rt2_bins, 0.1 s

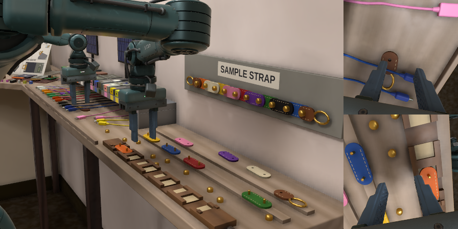R 401 -15 41, 0 0 -100, -100 0 0, 40. L 396 496 33, -1 0 -100, -99 -15 1, 40. Base. Camera -35 -928 359, 48 84 -25, 87 -49 0

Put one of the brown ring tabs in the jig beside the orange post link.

0 140 120 130 128 128 128 162 128 128 128 128 128 128 161 128 128 128
